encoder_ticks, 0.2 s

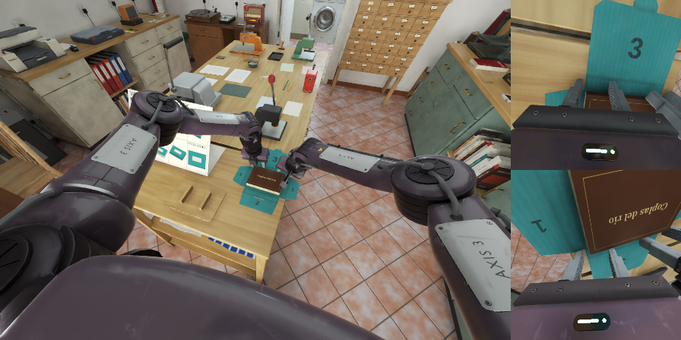R joints 84 -5 -125 52 -35 1 -19, 640 75 23, 37 25 -89, 3 96 28, 43. L joints 87 24 -124 61 -44 8 -42, 645 201 17, 23 -8 -97, 6 -99 10, 45. Torso joints 825. Base. Head 20 52. Camera 131 28 669, 58 21 -79, 34 -94 0
3000,1996,624,2639,1655,2062,1831,43,3037,2323,641,2739,1547,2139,1571,45,825,0,0,2048,2277,2634

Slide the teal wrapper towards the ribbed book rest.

3007,2006,625,2658,1628,2083,1832,44,3037,2323,645,2763,1536,2135,1582,44,824,0,0,2048,2275,2634
